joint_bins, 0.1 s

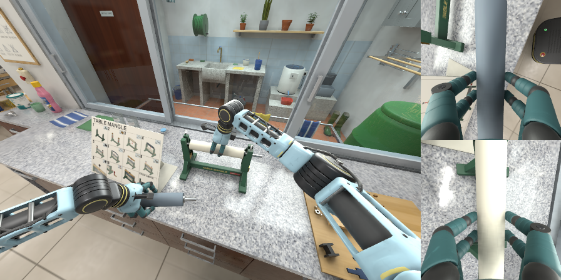R joints 73 14 -63 67 64 -87 59, 609 -37 180, 20 18 -96, 96 -24 15, 41, tips 19 -28 131, 19 29 131, -19 29 131, -19 -28 131. L joints 20 79 -37 139 58 -63 55, 398 225 121, 37 -21 -90, -92 0 -38, 41, tips 18 28 131, 19 -29 131, -19 -29 131, -19 28 131. Torso joints 839. Base. Camera 142 1 628, 76 -1 -65, -2 -100 0

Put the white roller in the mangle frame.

126 128 127 127 127 130 127 58 128 128 128 128 128 128 128 128 128 128 128 128 128 128 128 128 128 128 128 59 128 128 128 128 128 128 128 128 128 128 128 128 128 128 128 128
